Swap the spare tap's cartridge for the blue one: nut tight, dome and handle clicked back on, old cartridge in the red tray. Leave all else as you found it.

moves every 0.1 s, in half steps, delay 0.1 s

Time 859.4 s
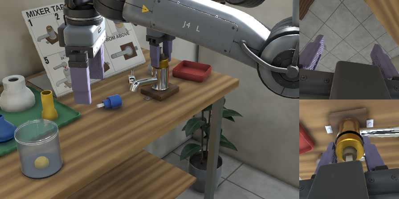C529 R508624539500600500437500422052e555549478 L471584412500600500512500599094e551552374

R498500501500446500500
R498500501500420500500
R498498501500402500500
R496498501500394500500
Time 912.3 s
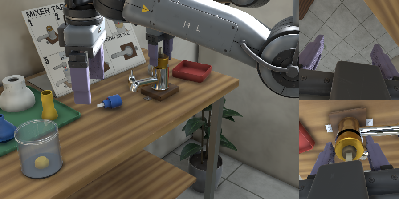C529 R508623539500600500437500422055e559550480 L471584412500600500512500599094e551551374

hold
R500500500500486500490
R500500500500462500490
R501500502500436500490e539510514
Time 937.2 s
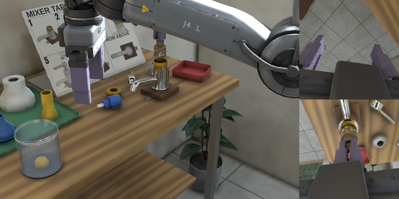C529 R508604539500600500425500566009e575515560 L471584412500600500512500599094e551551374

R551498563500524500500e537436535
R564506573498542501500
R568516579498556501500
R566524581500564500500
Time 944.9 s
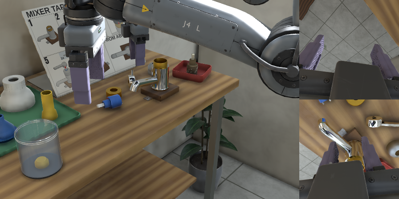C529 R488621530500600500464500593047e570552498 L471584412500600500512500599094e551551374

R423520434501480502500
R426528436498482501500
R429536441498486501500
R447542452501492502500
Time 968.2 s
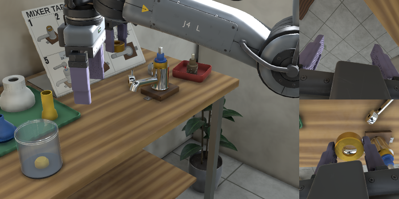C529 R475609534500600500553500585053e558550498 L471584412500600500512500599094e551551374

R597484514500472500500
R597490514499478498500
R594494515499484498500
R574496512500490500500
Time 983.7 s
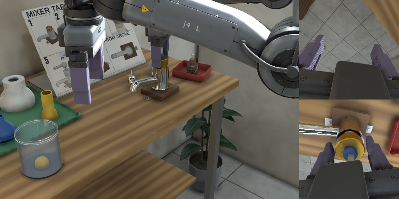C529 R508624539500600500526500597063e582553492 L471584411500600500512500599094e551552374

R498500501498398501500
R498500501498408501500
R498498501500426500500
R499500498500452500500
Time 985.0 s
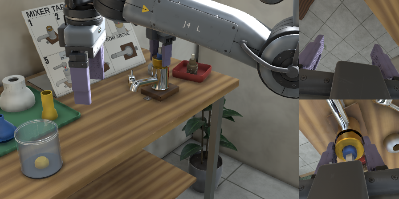C529 R508624539500600500441500581053e581552502 L471584412500600500512500599094e551552374

R499500502500512500490
R499500502500536500490
R499500502500564500490
R499500502500588500500
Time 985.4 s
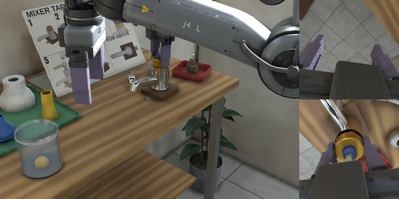C529 R508624539500600500457500590053e581552500 L471584411500600500512500599094e551552374

R499500502500602500500
R501500502500604500500
R501500502500604500500
R500502500500604500500
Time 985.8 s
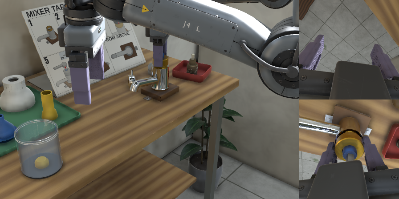C529 R508624539500600500532500595053e581553493 L471584411500600500512500599094e551552374

R500502500500604500500
R500502500500604500500
R500502500500604500500
R500502500500604500500
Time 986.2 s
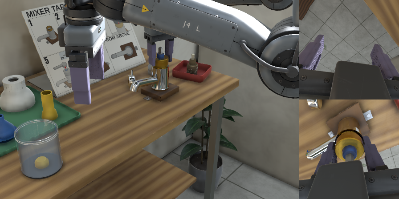C529 R508624539500600500591500542053e581553489 L471584412500600500512500599094e551552374

R500502500500604500500
R500502500500604500500
R500502500500602500500
R500502500500602500500
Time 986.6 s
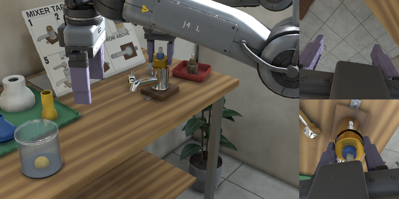C529 R508624539500600500593500464053e579553486 L471584412500600500512500599094e551552374

R500502500500604500500
R500502500500604500500
R500502500500604500500e478498494
R500502500500604500500
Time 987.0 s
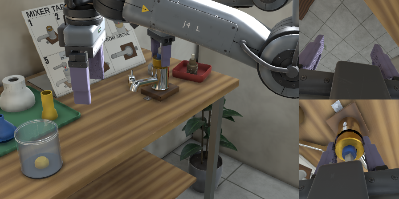C529 R508624539500600500539500408053e575553485 L471584412500600500512500599094e551552374

R500502500500604500500
R500502500500604500500
R500504500500604500500
R500504500500604500500e449490481
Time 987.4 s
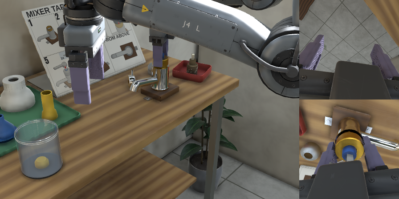C529 R508624539500600500460500408053e568552483 L471584412500600500512500599094e551551374

R499504498500594500500
R499504498500574500500
R501504498500546500500
R502504499500520500500
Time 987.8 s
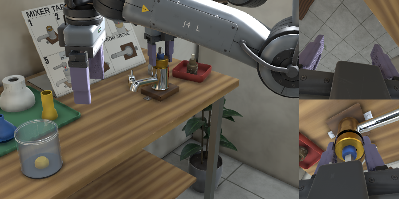C529 R508624539500600500413500450053e557549479 L471584412500600500512500599094e551552374

hold
hold
R502504499500498500511
hold
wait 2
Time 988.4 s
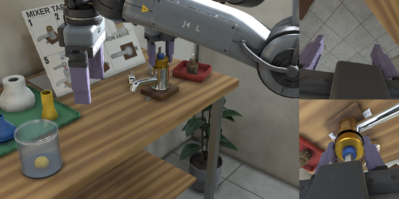C529 R508624539500600500411500455053e555549478 L471584412500600500512500599094e551552374

hold
R496498501500498500500
R498498501500494500500
R500500500500474500500
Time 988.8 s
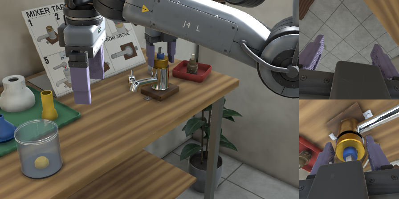C529 R508625539500600500411500455064e555549478 L471584412500600500512500599094e551552374

R500500500500450500500e533510514
R501500502500424500500
R501500502500406500500
R500500500500398500500
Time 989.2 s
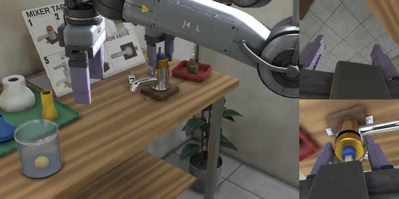C529 R508625539500600500433500426064e562551481 L471584412500600500512500599094e551551374

R500500500499396502500
R501500502499396502500
R498500501500396500500
R498498501500398500500
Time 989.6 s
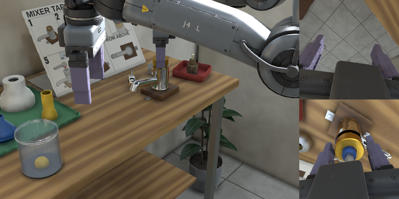C529 R508625539500600500507500400064e571552484 L471584412500600500512500599094e551551374

R500498500499398502500
R500500500499396502500
R500502500500396500500
R499500502500398500500
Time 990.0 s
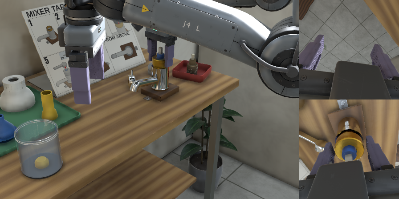C529 R508625539500600500577500436064e577553485 L471584412500600500512500599094e551551374

R501498502498398501500
R500500500498396501500
R500500500500396500500
R500500500500396500500
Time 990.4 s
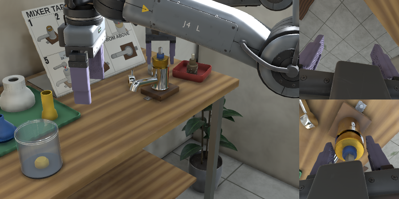C529 R508624539500600500599500511064e580553487 L471584412500600500512500599094e551551374

R500500500498398501500
R498500501498398501500
R498500501500396500500e501500525
R500500500500396500500
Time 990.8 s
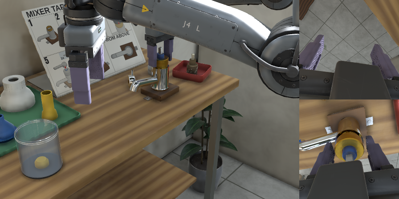C529 R508624539500600500569500572064e582553490 L471584412500600500512500599094e551552374

R500498500498396501500
R498500499498396501500
R498500501500400500500e497496540
R500498500500418500500
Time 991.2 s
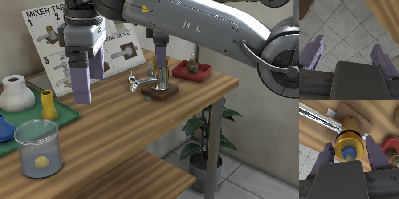C529 R508624539500600500485500599064e581552496 L471584412500600500512500599094e551552374

R500500500498440501500
R499502498498466501500
R500500500
hold
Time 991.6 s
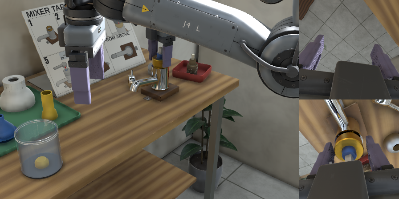C529 R508624539500600500442500582064e581552503 L471584412500600500512500599094e551552374

R500500500500502500475
hold
R500500500500500500500
hold
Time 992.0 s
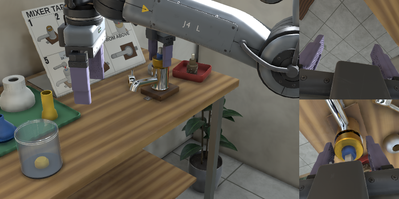C529 R508624539500600500441500581064e581552503 L471584412500600500512500599094e551552374

hold
hold
R499500502500504500490
R499500502500524500490
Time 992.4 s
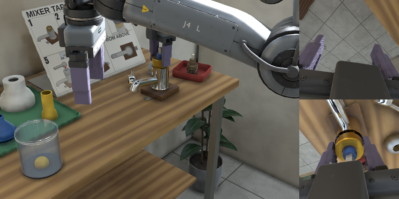C529 R508624539500600500441500581052e581552502 L471584412500600500512500599094e551552374

R499500502500550500490
R499500502500578500500
R499500502500596500500
R501500502500604500500
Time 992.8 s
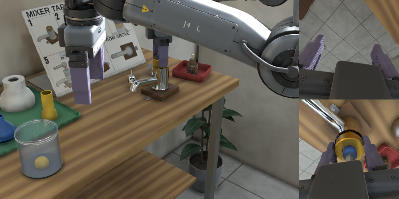C529 R508624539500600500483500599052e581552498 L471584411500600500512500599094e551552374

R501500502500604500500
R501502502500604500500
R500502500500604500500
R500502500500604500500
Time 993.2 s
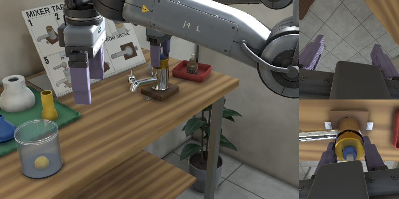C529 R508624539500600500559500581052e582553491 L471584411500600500512500599094e551552374

R500502500500604500500
R500502500500604500500
R500502500500604500500
R500502500500604500500
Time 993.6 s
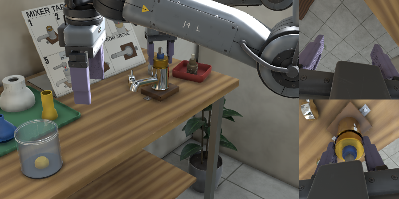C529 R508624539500600500599500513052e581553488 L471584412500600500512500599094e551552374

R500502500500604500500
R500502500500604500500
R500504500500602500500
R500504500500602500500
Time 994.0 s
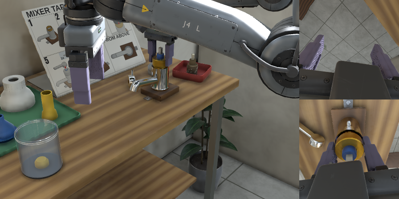C529 R508624539500600500578500437052e578553485 L471584412500600500512500599094e551552374

R500504500500604500500e476500494
R500504500500604500500
R500504500500604500500
R500504500500604500500
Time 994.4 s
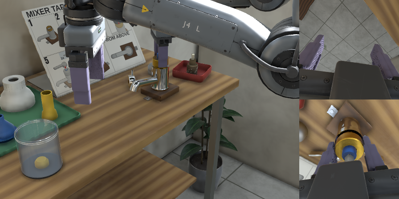C529 R508624539500600500509500400052e573553484 L471584412500600500512500599094e551552374

R500504500500604500500e454492486
R500504500500604500500
R499506498500602500500
R501504498500586500500e450486479
